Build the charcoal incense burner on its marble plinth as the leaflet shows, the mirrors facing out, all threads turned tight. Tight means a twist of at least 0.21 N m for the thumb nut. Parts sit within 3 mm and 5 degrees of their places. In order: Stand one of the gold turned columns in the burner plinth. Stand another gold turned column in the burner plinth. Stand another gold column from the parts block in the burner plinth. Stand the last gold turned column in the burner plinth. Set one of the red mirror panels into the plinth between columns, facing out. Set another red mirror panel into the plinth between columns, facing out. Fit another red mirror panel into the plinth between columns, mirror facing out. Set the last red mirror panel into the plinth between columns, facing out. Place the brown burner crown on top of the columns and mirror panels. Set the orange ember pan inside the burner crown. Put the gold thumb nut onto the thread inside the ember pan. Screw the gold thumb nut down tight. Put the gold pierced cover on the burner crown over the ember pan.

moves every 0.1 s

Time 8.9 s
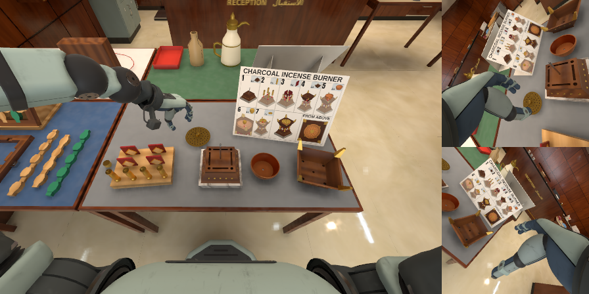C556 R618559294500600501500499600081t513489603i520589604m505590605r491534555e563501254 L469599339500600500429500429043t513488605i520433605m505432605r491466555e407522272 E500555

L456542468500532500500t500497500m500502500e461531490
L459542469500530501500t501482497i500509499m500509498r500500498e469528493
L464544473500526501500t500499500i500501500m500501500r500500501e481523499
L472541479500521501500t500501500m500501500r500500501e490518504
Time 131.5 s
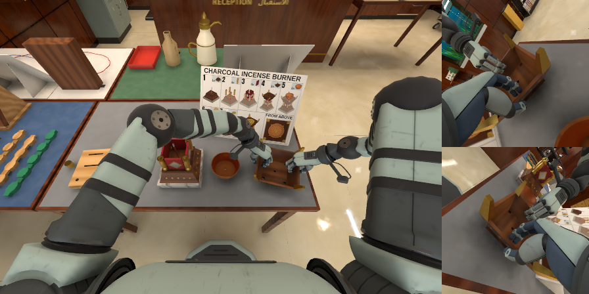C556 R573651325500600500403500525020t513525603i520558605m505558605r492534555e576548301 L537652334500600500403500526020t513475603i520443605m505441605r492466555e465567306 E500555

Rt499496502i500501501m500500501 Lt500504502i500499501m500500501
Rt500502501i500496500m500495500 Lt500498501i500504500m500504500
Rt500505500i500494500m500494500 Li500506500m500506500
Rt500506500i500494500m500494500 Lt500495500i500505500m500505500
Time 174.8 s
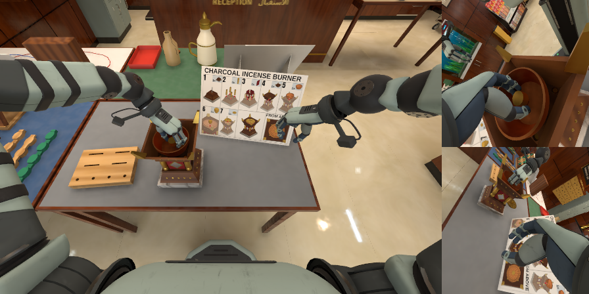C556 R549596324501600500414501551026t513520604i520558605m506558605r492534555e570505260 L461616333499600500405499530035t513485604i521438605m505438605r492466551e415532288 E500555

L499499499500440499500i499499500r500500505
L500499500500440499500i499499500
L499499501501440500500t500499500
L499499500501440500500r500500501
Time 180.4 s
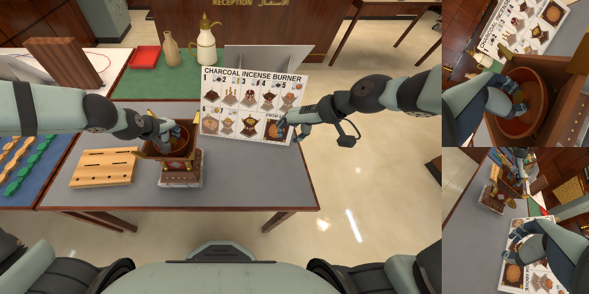C556 R549596324501600500414501551026t513520604i520558605m506558605r492534555e570505261 L460616334500600499455499410022t513479604i520443605m505446605r492466553e409524275 E500555

L502499499500557500500t501488497i499506499m500507498r500500498
L503499498500559500500t501487497i499507499r500500498
L503499498500560500500t501485496i500508498m500508497r500500498
L503499497500561500500t501483495m500509496r500500498
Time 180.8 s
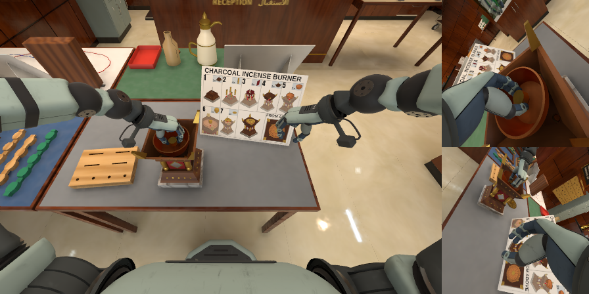C556 R549596324501600500414501551026t513520604i520558605m506558605r492534555e570505261 L461616334500600500403500475021t513479604i520444605m505446605r492466551e403531277 E500555

L503500496500561500500t501482494i499508497r500500498
L503500496500561501500i499508498r500500498
L502499496500560501500r500499498
L501499496499560500500
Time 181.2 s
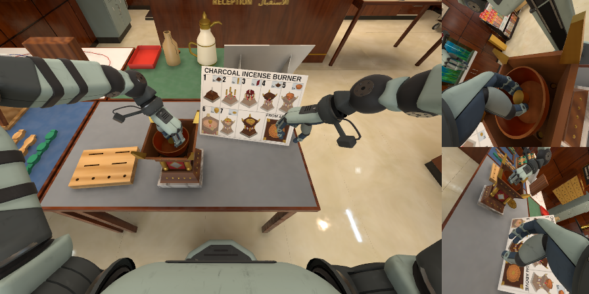C556 R549596324501600500414501551026t513520604i520558605m506558605r492534555e570505260 L461616333500600501414499551020t512479604i520444605m506447604r492466548e419531289 E500555

L501499496499558501500
L500499496500553501500t501489497i499504499m499505498
L500499497500544501500t500498500i500501500m500501500
L499499497500526501500t500501500i500499500m500499500
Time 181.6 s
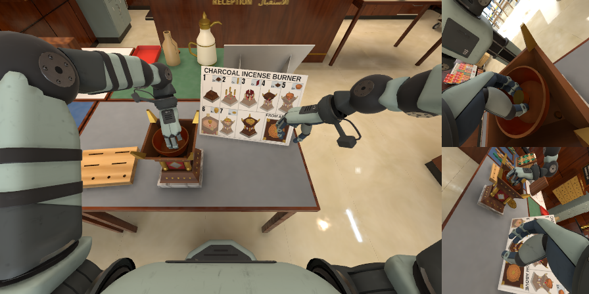C556 R549596324501600500414501551026t513520604i520558605m506558605r492534555e569505260 L460615333500600500478500598022t513480604i520444605m505447605r492465548e442531296 E500555

L499499498500498500500
L499500499500473500500t499500500i500499500m500498500
L499500499500456500500t499500500i500498500
L499499499500446500500t500503500i500495500m500495500
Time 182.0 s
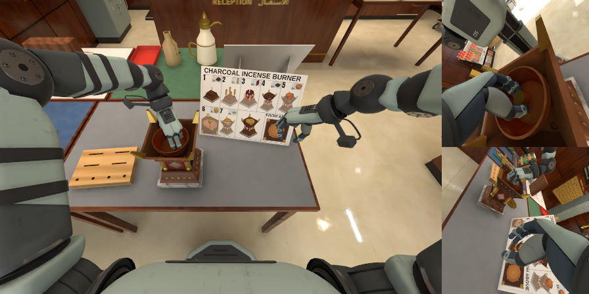C556 R549597324501600500414501551026t513520604i520558605m506558605r492534555e569505260 L461616333500600500448500585025t511482604i520443605m505445605r492465548e433531295 E500555

L499499499500441499500t501504499i500495500m500492500r500501503e438502479
L499499499501440499500r500501505
L499499499501441500500t501502500i500498500r500501505
L499499500500440500500t501500501r500500505e459503470
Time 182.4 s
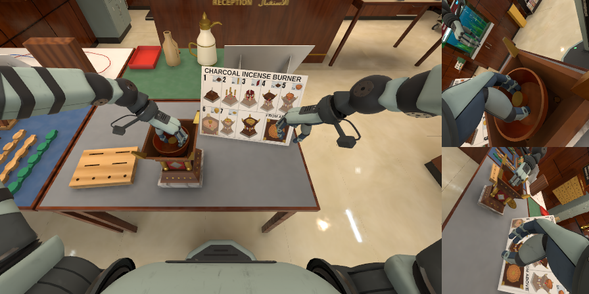C556 R549597324501600500414501551026t513520604i520558605m506558605r492534555e570505261 L461616333499600500400499504035t512486604i520438605m505437605r492466553e410531284 E500555

L499499501500440500500
L499499500501440500500i499499500
L499499500501440500500t500499500
L499499500501442499500t500496500i500502501m500502501
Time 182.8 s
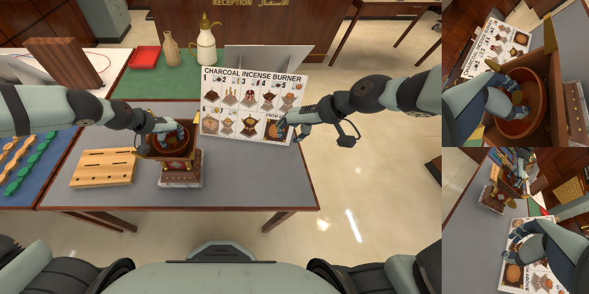C556 R549596324501600500414501551026t513520604i520558605m506558605r492534555e570505261 L460616333499600499426499433035t513485605i520437605m505437605r492466555e402529274 E500555

L500499500501446499500t500494500i500504501m500504501e524483506
L500499500501451500500i500504500
L500499500501458500500t500495500i500506500m500505500e544480516
L501498500501465500500t500495500i500507500m500506500
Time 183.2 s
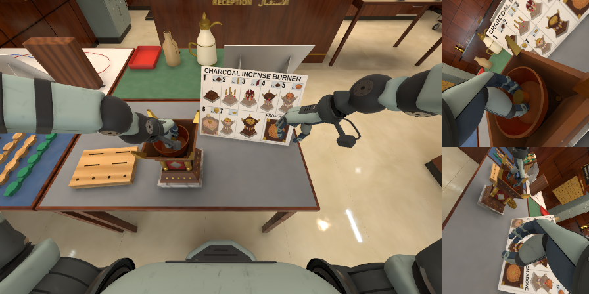C556 R549597324501600500414501551026t513520604i520558605m506558605r492534555e569505261 L459616334500600500494500400025t512480605i520442606m505442606r492466555e415521278 E500555

L501499499501479499500t500500499m500506500
Lt501500500i500501500m500506500
Lt502496499i500503499m500501499
L499500499499500500500t502488498i499507498m500503498r500500499
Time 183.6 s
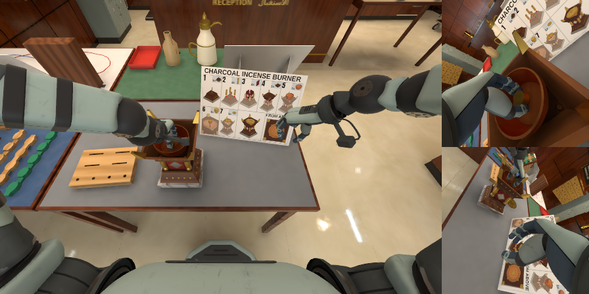C556 R549597324501600500414501551026t513520604i520558605m506558605r492534555e570505261 L460616334500600500506500400023t511481605i520445606m505446606r492466555e422519280 E500555

Lt502480495i499510497m499506497r500500497
Lt503477493i498512496m499509496
L500499499500502500500i498512496
L501499499500514500500r500500498
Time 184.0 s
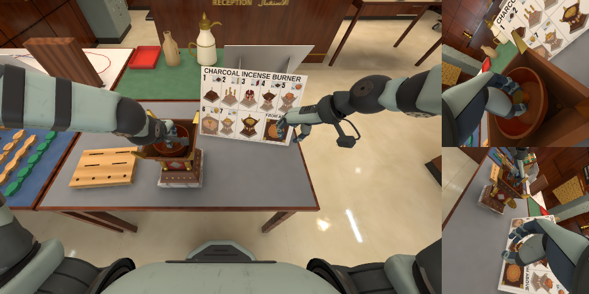C556 R549597324501600500414501551026t513520604i520558605m506558605r492534555e569505261 L459616334500600500505500400020t511478604i520445606m505447605r492466552e422519280 E500555

L501499499500527500500i498512496r500500498
L501499499500540500500r500500498e460515486
L501499499500549500500
L502499498500555501500i498513496r500500498
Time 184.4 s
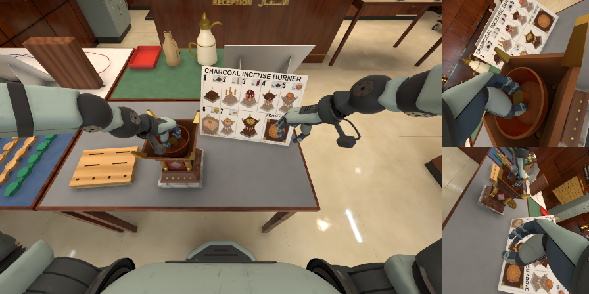C556 R549597324501600500414501551026t513520604i520558605m506558605r492534555e570505261 L460616334500600499445499416020t511478604i520445606m505447605r492466550e407525275 E500555

L503500498500558501500
L503500498500560500500
L503499497500561500500r500499498
L503499497500561500500
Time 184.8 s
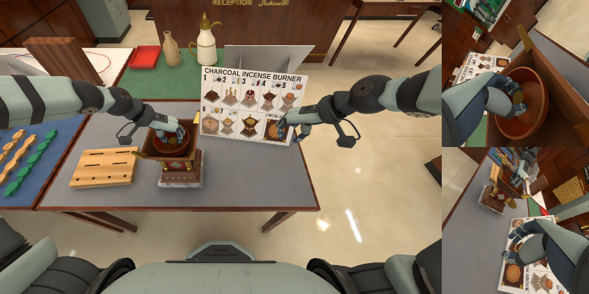C556 R549597324501600500414501551026t513520604i520558605m506558605r492534555e570505261 L461616334500600500401500489020t511478604i520445606m504447605r492465548e405531279 E500555

L503500497500561500500
L502499496500561501500
L502499496500560501500r499499500
L502500496499558501500
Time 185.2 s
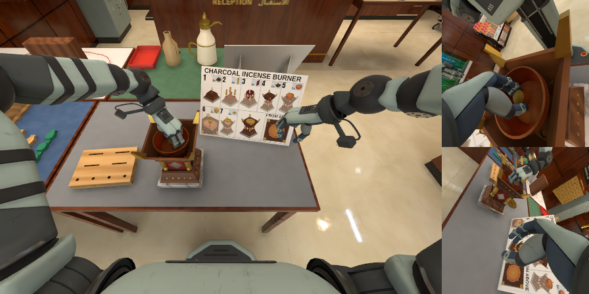C556 R549597324501600500414501551026t513520604i520558605m506558605r492534555e569505260 L461616333500600501428500569020t511479605i520445606m505447605r491465547e423531291 E500555

L501499496499556501500t502483495i498510497m500506498r500499500
L500499497500548501500t500493498i499504499m500502499
L500499497500536501500t499500500i500499500m500499500r501501500
L500499498500510500500
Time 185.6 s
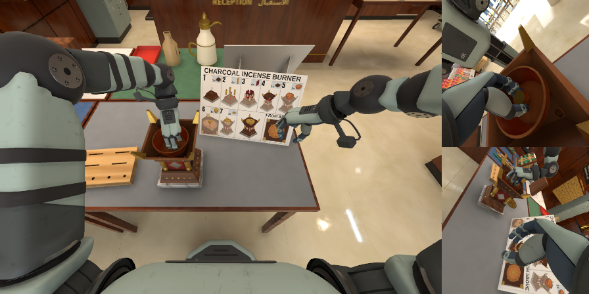C556 R548597324501600500414501551026t513520604i520558605m506558605r492534555e569505260 L460616333500600500481500598023t512481605i520444606m505447605r492464547e444531296 E500555

L500500498500482500500t499500500i500499500m500499500
L499500499500460500500i500499500m500498500
L498500499500449500500t501502500i500497500m500496500
L498499499500443500500t502505500i500493500m500493501r500501502e440502481
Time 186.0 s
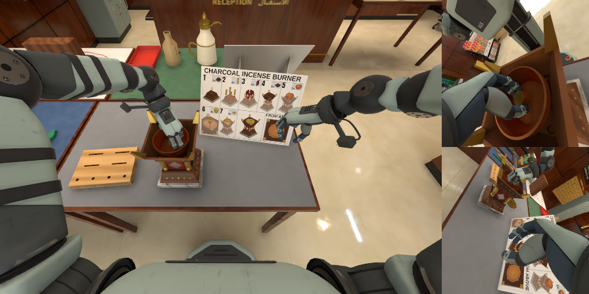C556 R549597324501600500414501551026t513520604i520558605m506558605r492534555e570505260 L461616333500600500429500571027t510482605i520442606m505444605r492465547e430531294 E500555

L499499499500441500500t503506500m500492501r500501505
L499499499501440500500t502504499
L500499500501440500500t501500500m501497500r500501505
L500499500501440499500t500498500r499500504
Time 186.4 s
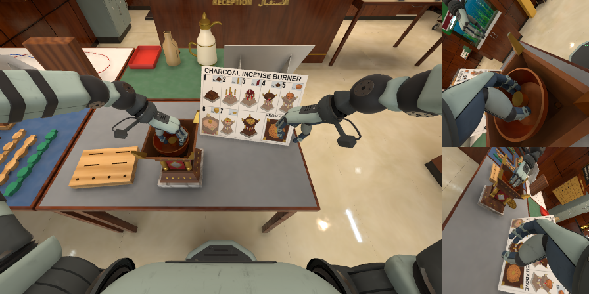C556 R549596324501600500414501551026t513520604i520558605m506558605r492534555e570505261 L461616333499600500400499491037t513486604i520437606m505437605r492467553e408531282 E500555

L499499500500440499500
L499499500500440500500
L499499500501441500500t500498500i500503500m500502500r500500501e505487492
L499499500501445500500t500495500i500507500m500505500
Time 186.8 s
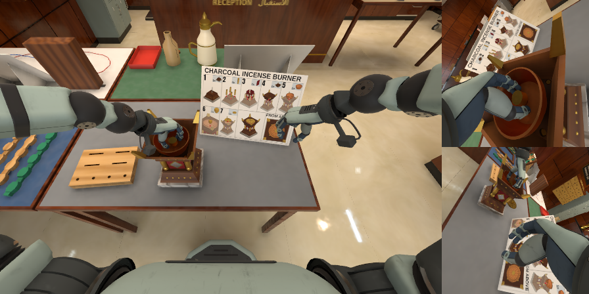C556 R549596324501600500414501551026t513520604i520558605m506558605r492534555e570505261 L460616333500600499443499418034t513484605i520438606m505438605r491466555e403528274 E500555

L499499500501449500500t500495500m500505500e532481511
L500498500501455500500t500495500i500507500m500505500
L500499499501461499500t500495500i499502500m500505500
L500499499501473499500t500498500i499501499m500505500
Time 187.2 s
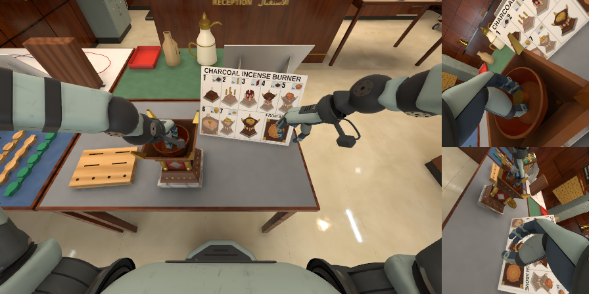C556 R549597324501600500414501551026t513520604i520558605m506558605r492534555e569505261 L459616334500600500501500400024t512480605i520443606m506444606r491466555e418520278 E500555

L500499499501488500500t501500500m500505500
L499500499500497500500t501494499i500506499m500503499
L499500499t502486496i499509498m499506497r500500498
Lt502483496i499510498m499506497
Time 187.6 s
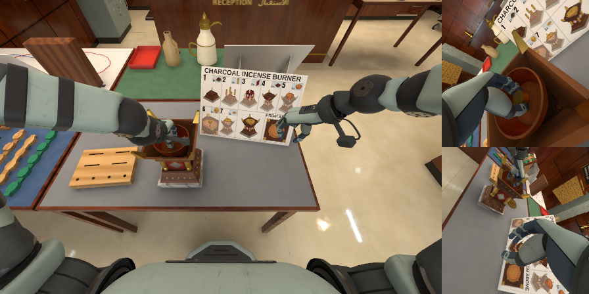C556 R549597324501600500414501551026t513520604i520558605m506558605r492534555e570505261 L460616334500600500507500400021t512479605i520445606m505446605r491466555e423518280 E500555

L500499499500508500500r500500497
L501499499500522500500t502484496i499510498m500506498
L500500499500536500500r500500498e460514488
L501500499500546500500t502484495r500500498
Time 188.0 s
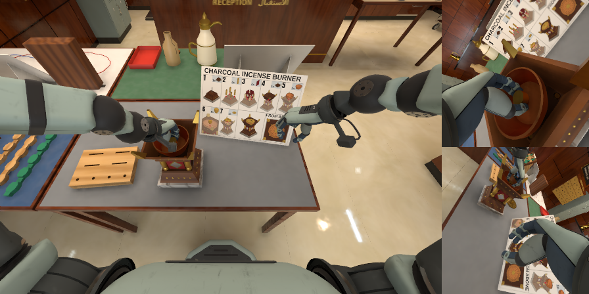C556 R549597324501600500414501551026t513520604i520558605m506558605r492534555e570505261 L460616334500600500469500405021t512479605i521445606m505446605r491466552e413522276 E500555

L501500498500552501500t502483495i498510497m500506497r500500498
L502500498500557501500t502482495i498511497m500507497r500500498
L503500498500560501500t503481494i498512496m500508496r500500498
L503500498500561500500t503480494m500509497r500499498
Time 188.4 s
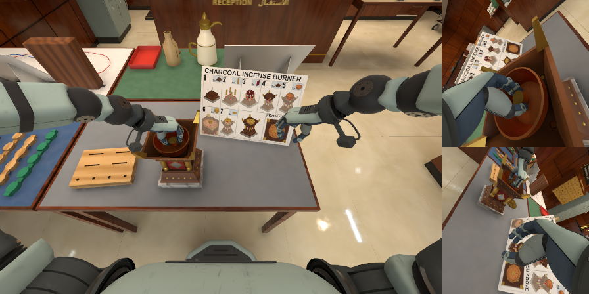C556 R549597324501600500414501551026t513520604i520558605m506558605r492534555e570505261 L461616334500600500409500459020t511479604i521446606m505446605r491466549e403530275 E500555

L503500497500561500500t503479493r500499498
L503499497500561501500m500508497
L502500497500560501500r500499499
L502500497499560501500
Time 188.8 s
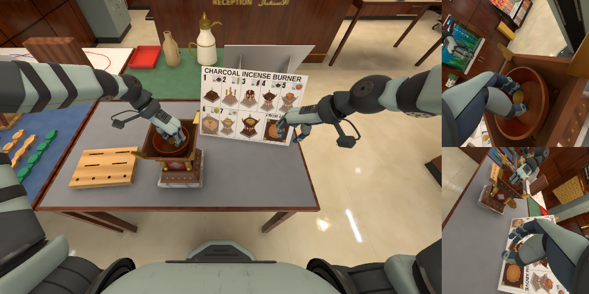C556 R549597324501600500414501551026t513520604i520558605m506558605r492534555e570505261 L461616333500600501410500544020t511479604i521446606m505447605r491465548e415531287 E500555

L502499496499559501500
L501499497500558501500
L501499497500551501500t502489498i498505499m500504499
L500499497500542501500t499500500i500501500m500500501
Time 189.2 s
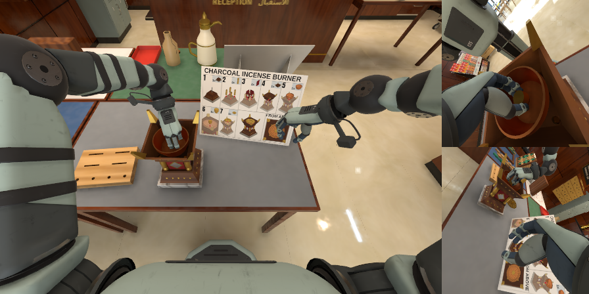C556 R549597324501600500414501551026t513520604i520558605m506558605r492534555e569505260 L460616333500600500468500595021t513480605i521445606m505447605r491465548e438531296 E500555

Lt499500500i500499500m500499500
L500500498500493500500t499500500
L500500499500468500500t499500499m500498499
L499500499500453500500i500499500m500498500
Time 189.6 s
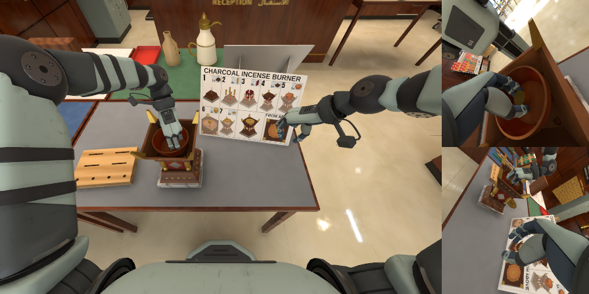C556 R548597324501600500414501551026t513520604i520558605m506558605r492534555e569505260 L461616333500600500452500588025t511482605i521445606m505445605r491465548e438532296 E500555

L499500499501445500500t500503499i500495500m500494500
L499499499501442500500t501505500i500492500m500492501r500501504e441501477
L500498499500440500500t502505500i499493499m500493500
L499499499500440499500t501502500r500501505
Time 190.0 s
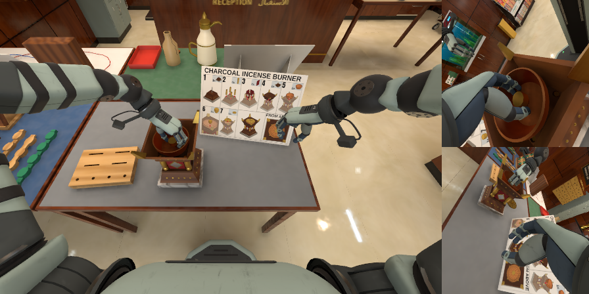C556 R549596324501600500414501551026t513520604i520558605m506558605r492534555e570505260 L461616333499600500405499532035t512486604i521438606m505438605r491465550e414531287 E500555

L499499500501440499500t501499500i499499500r500501504
L499499500501440500500t500498500r500501504
L499499500500440500500
L499499500500440500500
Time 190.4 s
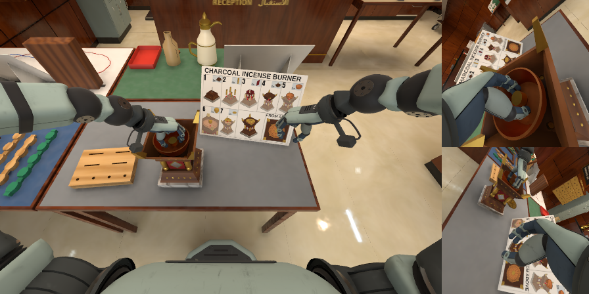C556 R549596324501600500414501551026t513520604i520558605m506558605r492534555e570505261 L461616333500600499415499447036t512485604i520437606m505437605r491467555e402530275 E500555

L499499500501443500500t500497500i500504500m500503500
L500499500502448500500t500495500i500506500m500504500e526483508
L500499500501452499500i500506500m500504500
L500499500501459499500t500496500i500506500m500504500
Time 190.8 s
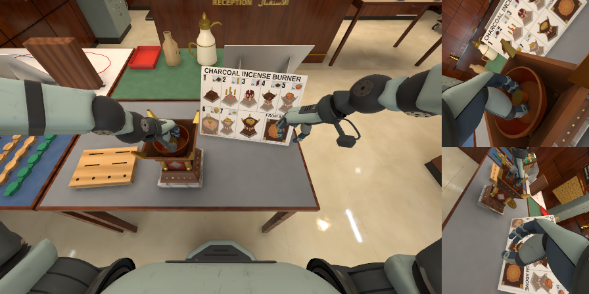C556 R549597324501600500414501551026t513520604i520558605m506558605r492534555e570505261 L460616333500600499484499401027t513481604i520442606m505441605r491467555e412522277 E500555

L500499500501468500500t500496500i500501499m500504500
L500499499500482500500m500504500
Lt501501500m500505500
Lm500505500
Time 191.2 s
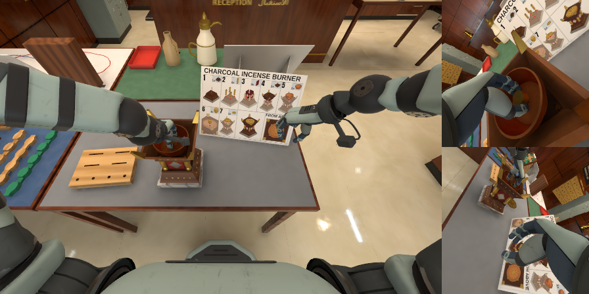C556 R549597324501600500414501551026t513520604i520558605m506558605r492534555e569505261 L459616334500600500507500400025t512481605i520443605m505445605r491467555e424518279 E500555

Lt501493499i499502500m500502499
L500500499500504500500t501486497i499505499m500504498r500500498
L501500499500516500500t501488498m500503498
L501500499500530500500r500500497
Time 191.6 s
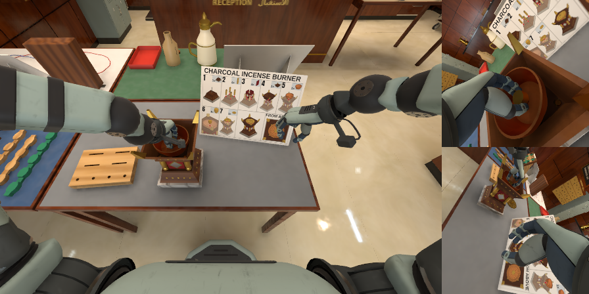C556 R548597324501600500414501551026t513520604i520558605m506558605r492534555e569505261 L459616334500600499497499400022t512479604i520443605m505445605r491467554e420519279 E500555

L501500499500542500500t501488497i500505499m500505498e457517487
L501500499500550500500t502487497i500506499m500506498r500500498
L502499499500556500500r500500498
L503500499500560500500t502486496i499507498m500507497r500500498
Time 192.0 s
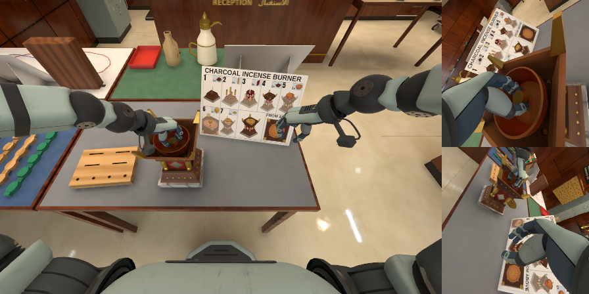C556 R549596324501600500414501551026t513520604i520558605m506558605r492534555e570505261 L461616334500600499426500433021t512478604i520444605m505445605r491467551e404527274 E500555

L503500498500561501500t502483495i499508498m500508497r500500498
L503499497500560501500t502481495i499509498m499509497r500500498
L503499497500560500500t502480494r500499498
L503500496500561500500r500499498
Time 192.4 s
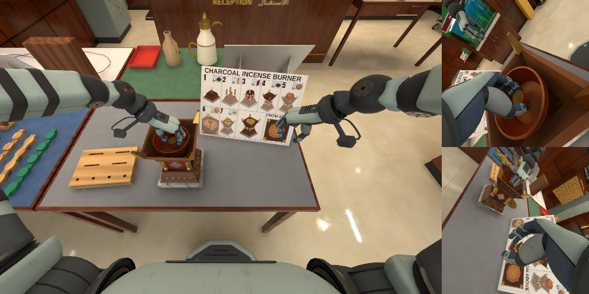C556 R549597324501600500414501551026t513520604i520558605m506558605r492534555e570505260 L461616334500600500401500515020t512479605i520445605m504447605r491466549e409530282 E500555

L503500496500561500500m500507497
L502500496499560501500r500499499
L502500496499558501500
L501500496500554501500t502485496i499506498m500505498
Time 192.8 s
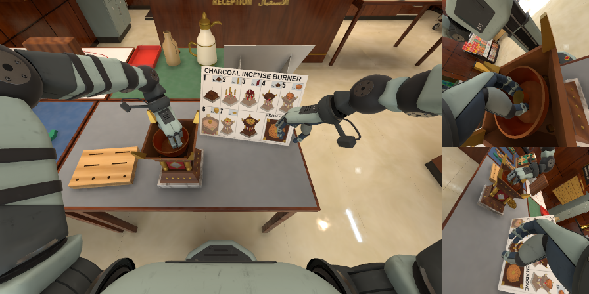C556 R549597324501600500414501551026t513520604i520558605m506558605r492534555e570505260 L461616333500600500439500579020t513479605i520445605m505447605r491465548e430531294 E500555

L500499496500546501500t500496499i500502499m500501499
L500499497500532501500t499500500i500499500m500499500r500501500
L500500498500504501500t499500500
L500500498500477500500t499500500i500499500m500499500
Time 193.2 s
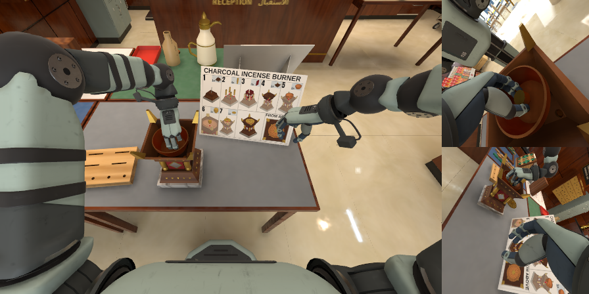C556 R548597324501600500414501551026t513520604i520558605m506558605r492534555e569505260 L460616333500600500472500596024t512481605i520444605m505446605r491466548e443531297 E500555

L499500499500458500500i500499500m500498500
L499500499500448500500t500502499i500496500m500496500
L499499499500443500500t501505499i500494500m500492500r500500503e441501480
L499499499500440500500t502505499r500501505
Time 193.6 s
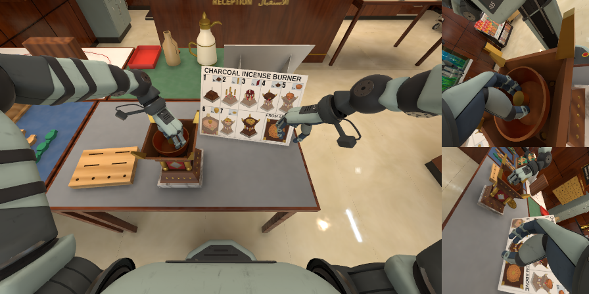C556 R549596324501600500414501551026t513520604i520558605m506558605r492534555e570505260 L461616333499600500414500551032t512485604i520439605m505441605r491466549e423531291 E500555

L499499499501439500500t501503500m500495501r500500506
L499499499501440499500t501499500r500500505
L499499500501440499500
L499499500500440500500m501499500
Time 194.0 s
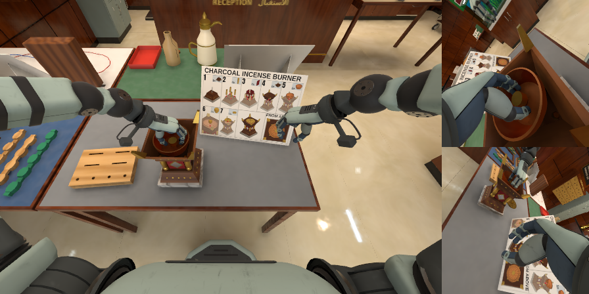C556 R549596324501600500414501551026t513520604i520558605m506558605r492534555e570505261 L461616333500600499406500465035t513485604i520438605m505437606r491466555e404531278 E500555

L499499500500440500500r500500501
L499499500501441500500t500498501i500501501m500503500
L499499500501445500500t500495501i500504501m500505500e523481504
L500498500501450500500m500505500
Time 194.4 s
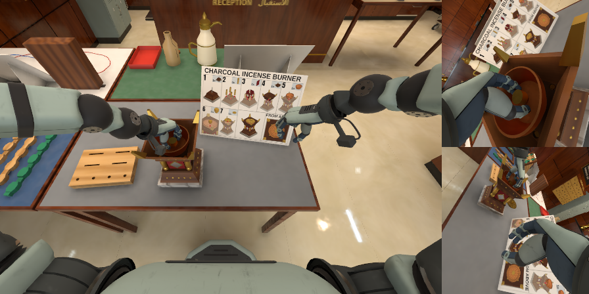C556 R549597324501600500414501551026t513520604i520558605m506558605r492534555e570505261 L460616333500600499463499407030t513482605i520439606m505440605r491466555e407525275 E500555

L500499500501456499500t500495500i499507500m500505500e544481515
L501499500501464499500t500494500i499508500m500505500
L500500499501477500500t500494500i500507500m500505500
Lt500499499i500502499m500506499
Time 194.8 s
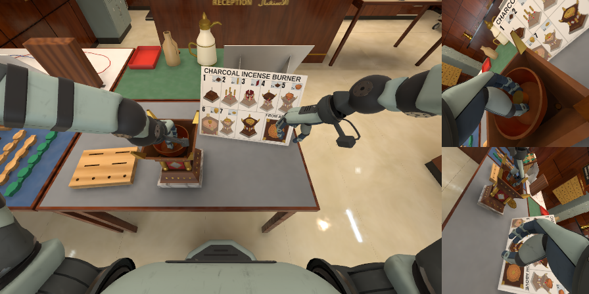C556 R548597324501600500414501551026t513520604i520558605m506558605r492534555e569505261 L459616334500600500505500400023t512480605i520444607m505444606r491466555e423518279 E500555

L499500499500498500500t501493498i499506498m500503499
L499500499t502485496i498509497m500506497r500500498
Lt503477493i498512496m499509496
L500499498500511500500i498512496r500500497
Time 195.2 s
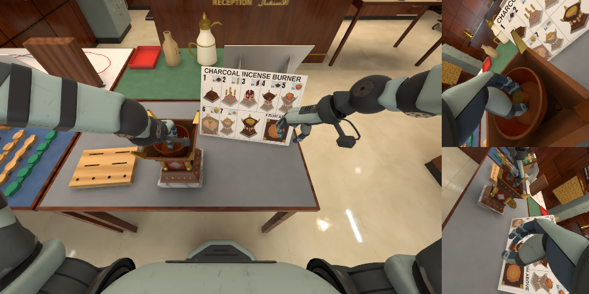C556 R549597324501600500414501551026t513520604i520558605m506558605r492534555e569505261 L460616334500600500505500400021t512479605i520445606m505446605r491466554e424518280 E500555

L500499498500525500500
L500499499499538500500i498513496r500500498e458514487
L500499499499547500500r500500498
L501499498500554500500r500500498
